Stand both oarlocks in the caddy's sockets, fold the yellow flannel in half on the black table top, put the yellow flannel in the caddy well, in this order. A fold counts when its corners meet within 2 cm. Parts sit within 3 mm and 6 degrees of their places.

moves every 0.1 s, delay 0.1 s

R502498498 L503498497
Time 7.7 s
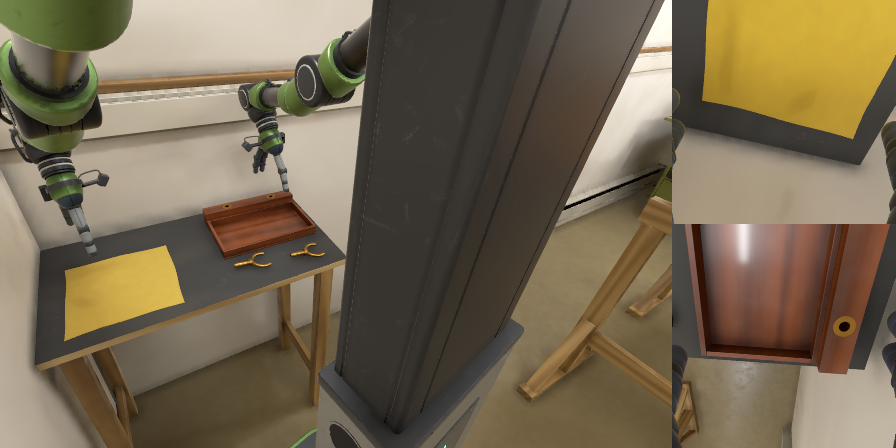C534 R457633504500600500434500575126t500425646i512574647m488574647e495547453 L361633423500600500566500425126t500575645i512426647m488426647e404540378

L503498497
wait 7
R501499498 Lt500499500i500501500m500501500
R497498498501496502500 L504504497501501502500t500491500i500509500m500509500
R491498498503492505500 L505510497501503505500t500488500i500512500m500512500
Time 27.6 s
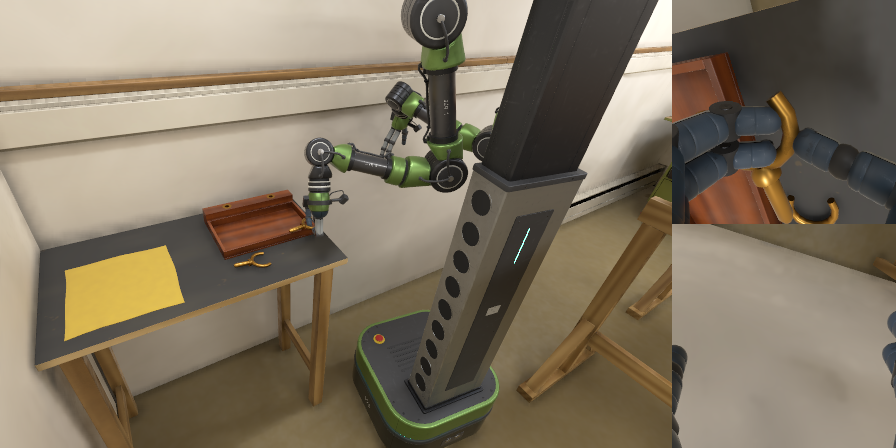C534 R564641596494599510439504421126t500425646i512574647m488574647e629606534 L491657474490596525525527407007t500514626i512490630m488489630e578606480

L492496523521485502500
L492496523520485502500
L491496523520485501500
L491496523520486501500
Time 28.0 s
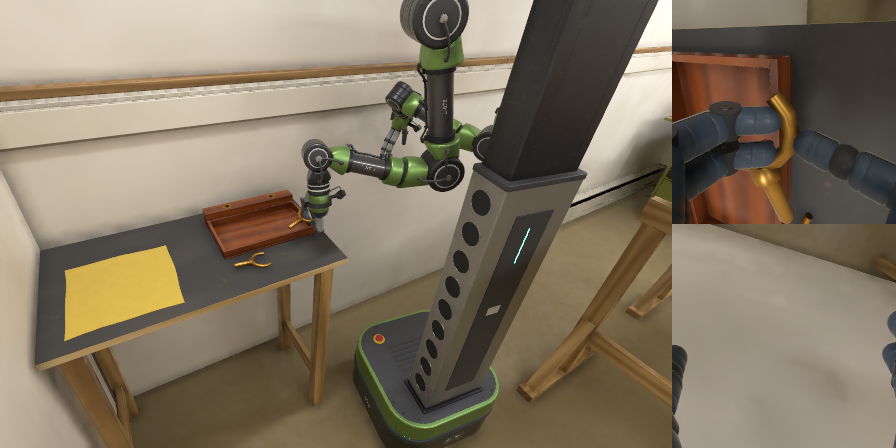C534 R564640596494599510439505421126t500425646i512574647m488574647e629606534 L488656482483588545539548421007t500514626i512490630m488489630e576607482

L490495522521486500500
L489494522521486500500
L488494521521486500500
L487494521521486499500
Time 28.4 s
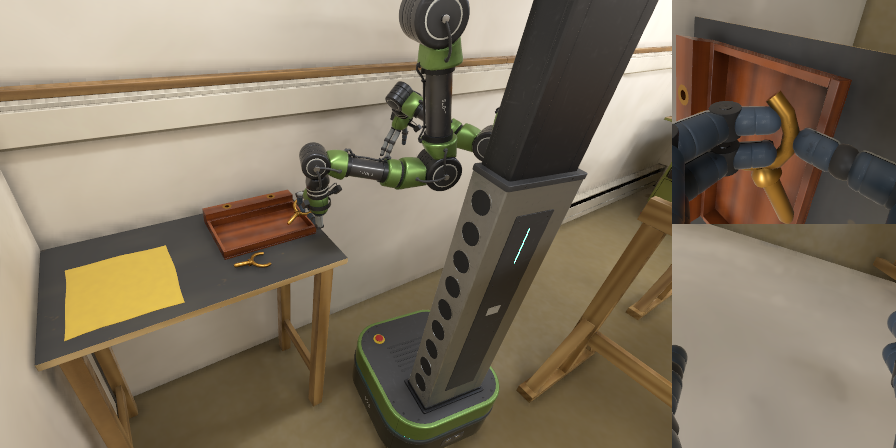C534 R564641596494599510439504421126t500425646i512574647m488574647e629606534 L485654491475576560551563442007t500514626i512490630m488489630e574607483

L487493521521486499500
L487492521521486498500
L486492521521487498500t500492497i500510493
L485492521521488498500
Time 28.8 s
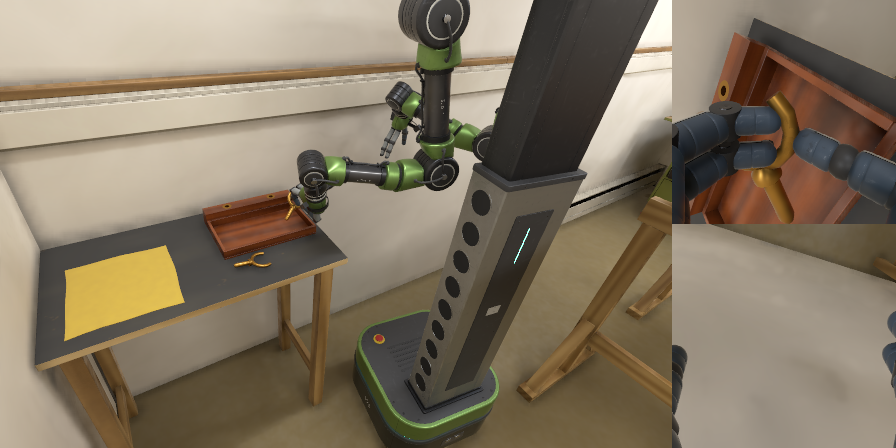C534 R564641596494599510439505421126t500425646i512574647m488574647e630606534 L480652499466561572560573467007t500514626i512490630m488489630e573607484

L485491521522488498500
L484491521522488498500
L484490521523489498500
L484490521523490498500
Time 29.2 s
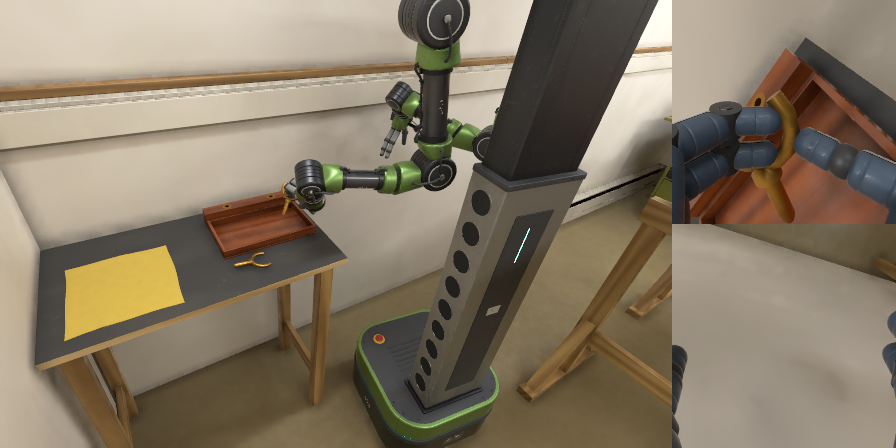C534 R564641596494599510439505421126t500425646i512574647m488574647e630606534 L475649506457544579566575495007t500514627i512490630m488489630e571608484

L483490521523490497500
L483490521522490497500
L483490521522490496500
L483490521523491496500
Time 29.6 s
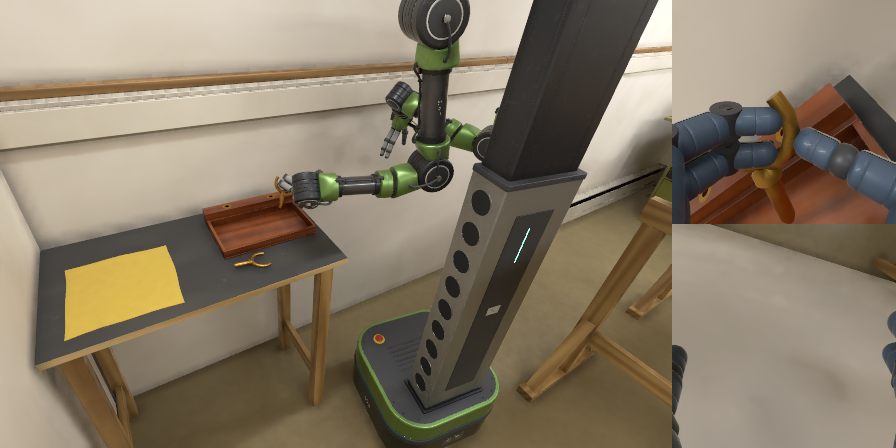C534 R564641596494599510439505421126t500425646i512574647m488574647e630606534 L469646514449525582568570522007t500514627i512491630m488489630e569608483

L482491520523491496500
L482492520523491496500
L482493520522491495500
L483495519521491494500
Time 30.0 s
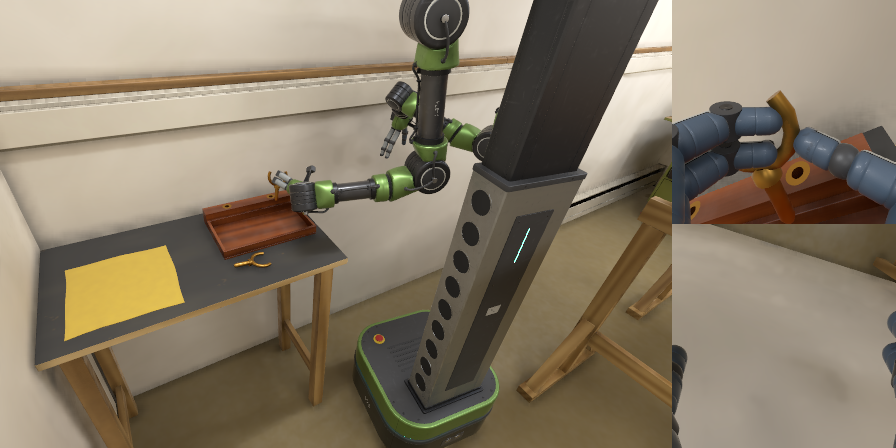C534 R564641596494599510439505421126t500425646i512574647m488574647e630606534 L462642521441507580569557546007t500514627i512491630m488489630e566609481

L485496516518492495500
L489497512514494496500
L494498507509496498500
L498498503
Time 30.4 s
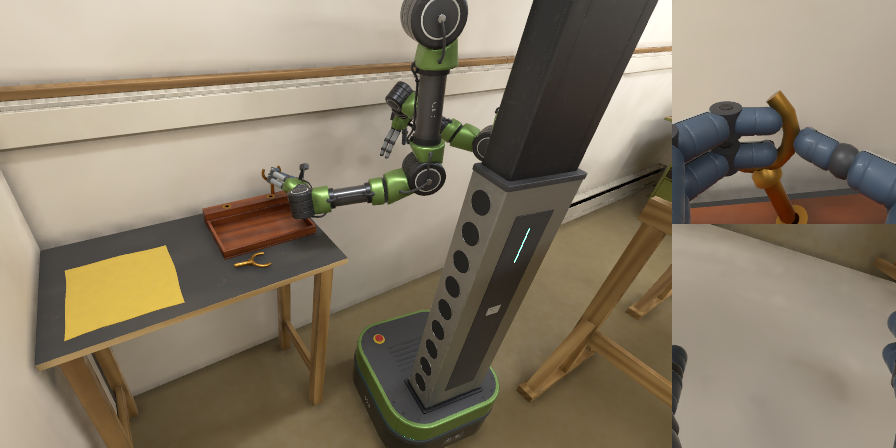C534 R564641596494599510439505421126t500425646i512574647m488574647e630606534 L457641527434495575567540563007t500514627i512491630m488489630e564609480

hold
L501498500500500500500
L501499500
hold
L500501499499501500500
L498505498498502500500
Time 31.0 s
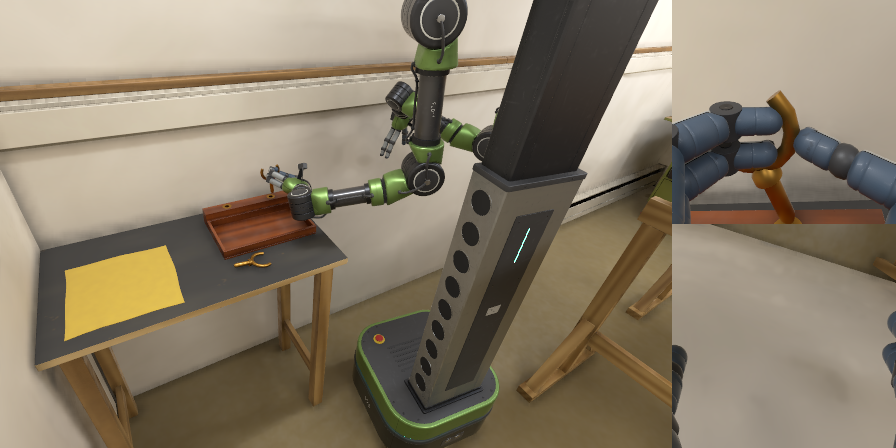C534 R564641596494599510439505421126t500425646i512574647m488574647e630606534 L456641528432493573566537565007t500514627i512491630m488489630e563609479

L498508497497503500500
L498511498498502500500
L500513499
L501515499
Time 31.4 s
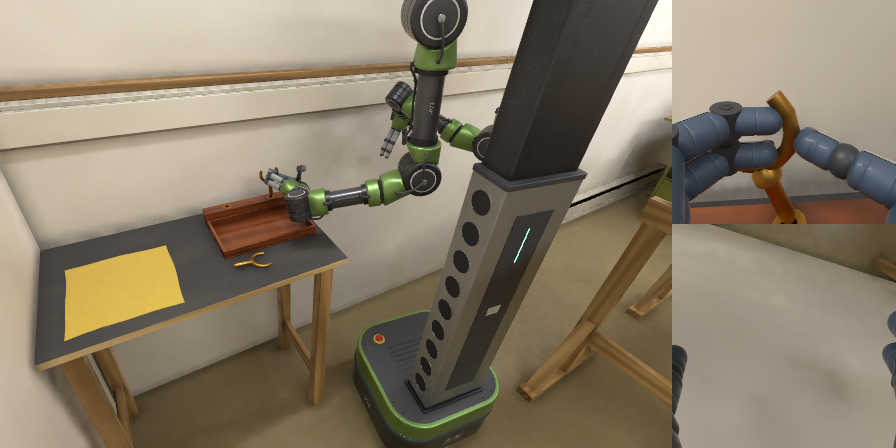C534 R564641596494599510439505421126t500425646i512574647m488574647e630606534 L455643528434494575568538563007t500514627i512491630m488489630e561610479

L502516499
L502518499
L502519499
L502520499
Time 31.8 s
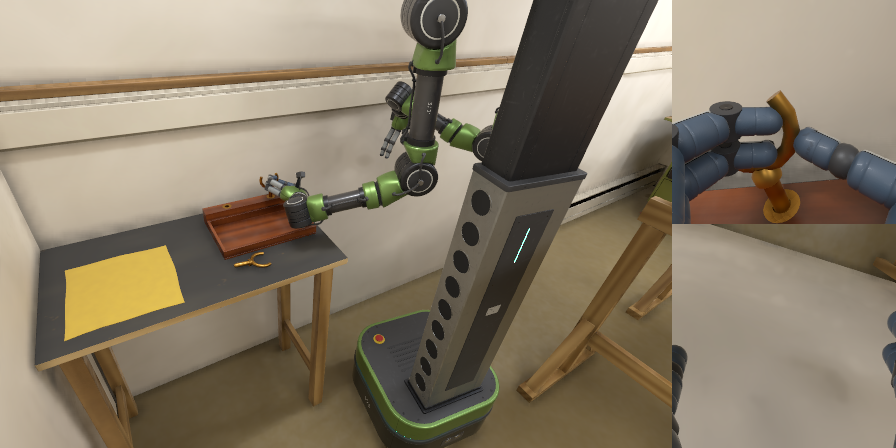C534 R564641596494599510439505421126t500425646i512574647m488574647e630606534 L455649528434494575568538563007t500514627i512491629m488489630e559610479

L502516500
hold
hold
hold
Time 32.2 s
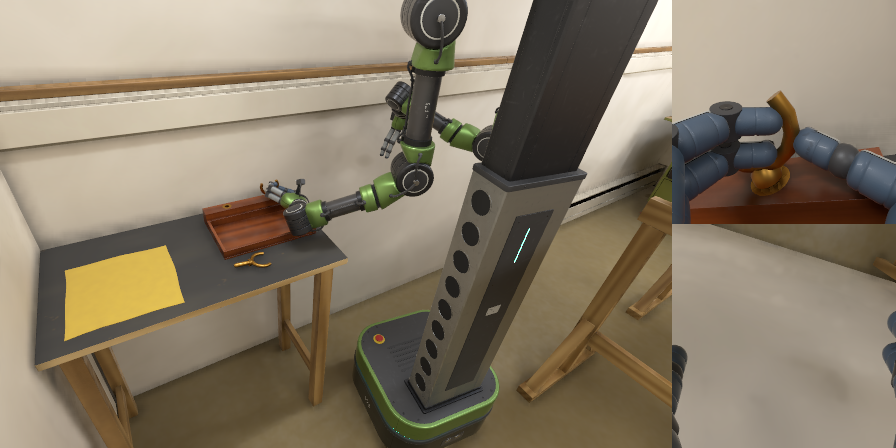C534 R564640596494599511439505421126t500425646i512574647m488574647e630606534 L455654528434494575568538563007t500514627i512491629m488489630e556610479

L501501500
hold
Lt500494497i500507496m500506496
Lt500498499i500503499m500502499
Lt500501500i500499500m500499500
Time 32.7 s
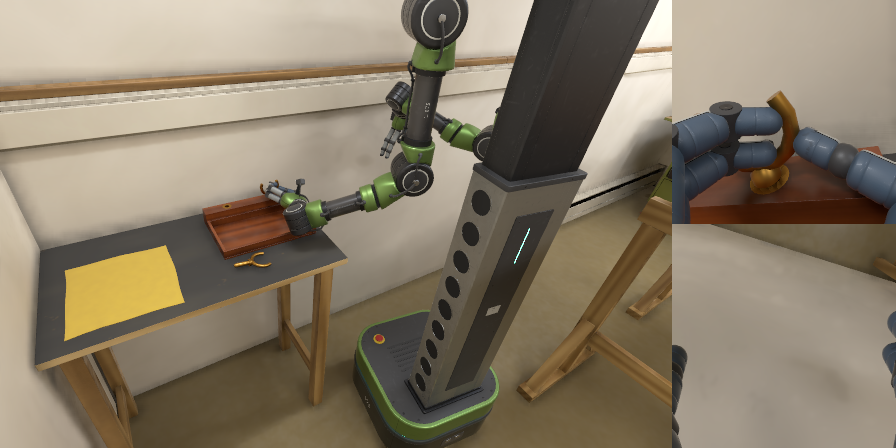C534 R564641596494599510439504421126t500425646i512574647m488574647e629606534 L455654528434495575569538562007t500514627i512491629m488489630e556610479

Lt500502500i500498500m500498500
Lt500503500i500497500m500497500
L501501500t500504500i500497500m500496500
hold
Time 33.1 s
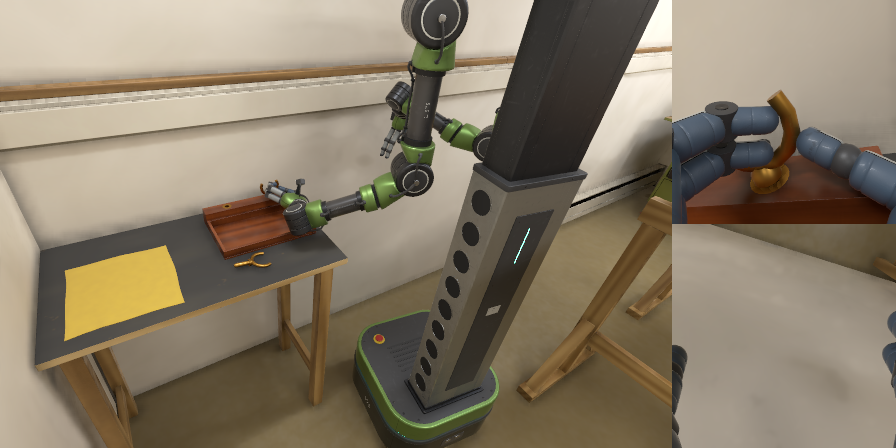C534 R564641596494599511439504421126t500425646i512574647m488574647e629606534 L455654528434495575569538562012t500516628i512488630m488486630e556610479

hold
L503501499t500503500
L507500493
L511498486t500503500i500500499
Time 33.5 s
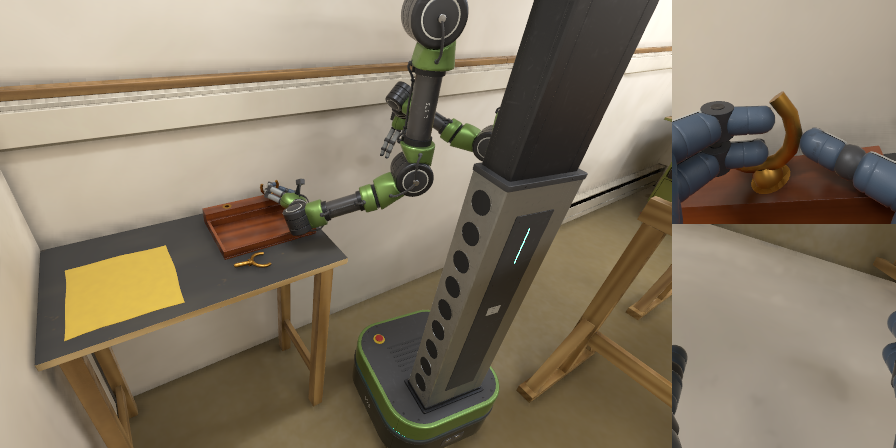C534 R564641596494599511439505421126t500425646i512574647m488574647e629606534 L455654527434495575569538562016t500519627i512486630m488484630e556610479

L514496481
L514495480t500499501i500496500m500498500
L511496486
L506497492i500496501
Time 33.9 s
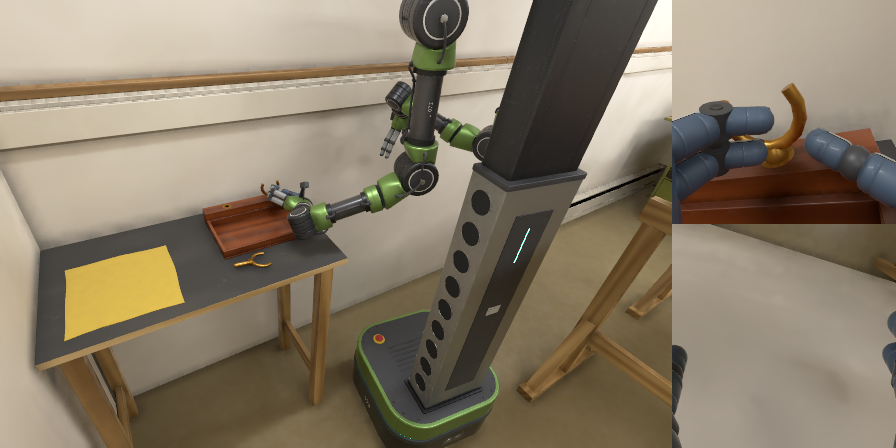C534 R564641596494599510439504421126t500425646i512574647m488574647e629606534 L459654522434495575568538562019t500520628i512485630m488483630e559610480

Lt500500501
Lt500500501
hold
hold
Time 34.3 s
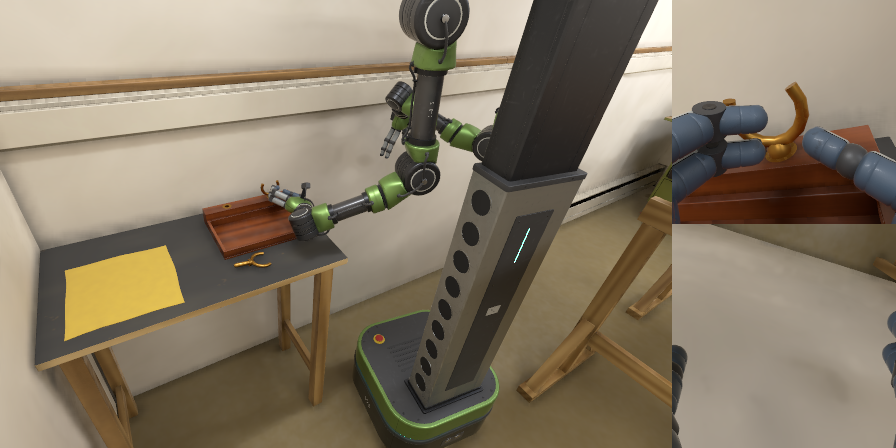C534 R564641596494599510439505421126t500425646i512574647m488574647e630606534 L460653521434495575568538562020t500520629i512482630m488482630e560610480

L500497496496502501500t500502500i500497500m500498500
L500495492491504502500
L499493488485506504500i500498500
L499493485481508505500
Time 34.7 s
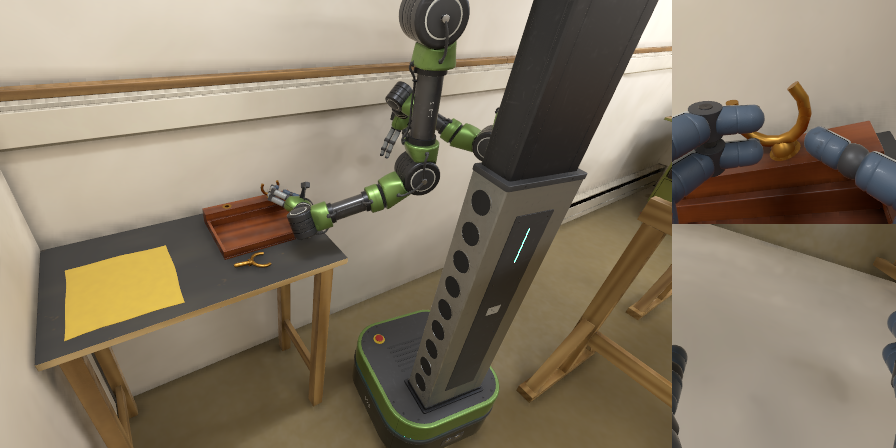C534 R564641596494599510439504421126t500425646i512574647m488574647e629606534 L460653519436498577569543558024t500521629i512480630m488480630e560610481

L499493483479509505500
L499493481478509505500
L500494480478509505500
L501495480477509506500
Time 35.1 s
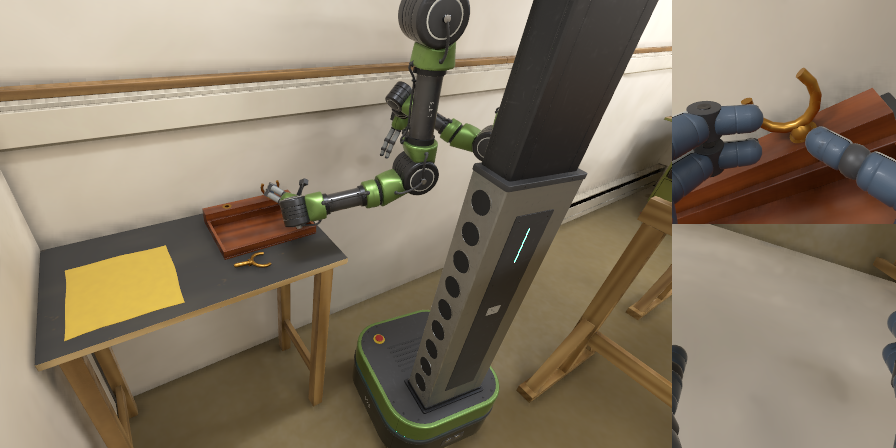C534 R564641596494599510439505421126t500425646i512574647m488574647e630606534 L459651514444513582570559539025t500522629i512480630m488480630e559610481

L502497479477509506500
L502497478478509506500
L502498478478510506500
L502499478478510505500
